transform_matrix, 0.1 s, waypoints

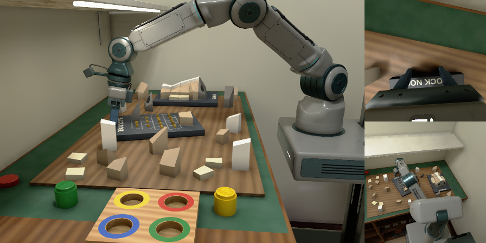R 701 193 29, 19 6 -98, 30 -95 0, 70. Base. Camera 372 1103 334, 12 -95 -30, -99 -13 0
matrix: 0.933 0.304 0.191 0.701 0.298 -0.953 0.060 0.193 0.200 0.001 -0.980 0.029; gripper: 0.070
base: 0.000 0.000 0.000

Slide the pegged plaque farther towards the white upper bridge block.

matrix: 0.937 0.305 0.169 0.684 0.301 -0.952 0.053 0.187 0.177 0.002 -0.984 0.027
